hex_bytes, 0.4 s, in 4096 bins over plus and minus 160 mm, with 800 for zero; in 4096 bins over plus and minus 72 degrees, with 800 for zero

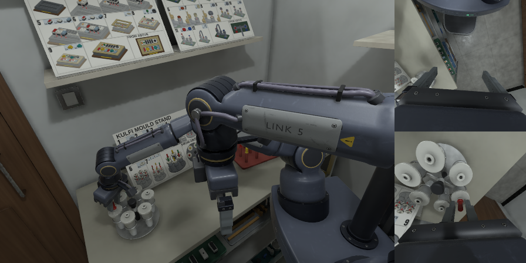R -354 585 510, -26 96 11, -39 1 -92, 24. L 16 351 296, 0 100 0, 11 0 -99, 110. Base. Camera 727, -4 51 86, 100 9 0

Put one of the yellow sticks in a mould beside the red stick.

71A7B84D0800800800C7A800800800800800800000800800800
